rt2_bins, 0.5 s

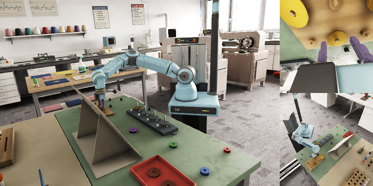R 359 -506 46, -1 0 -100, -64 -77 0, 56. Base. Camera 1408 132 481, -90 -32 -29, -31 95 -8

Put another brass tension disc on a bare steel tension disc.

0 127 125 121 128 128 128 57 128 128 128
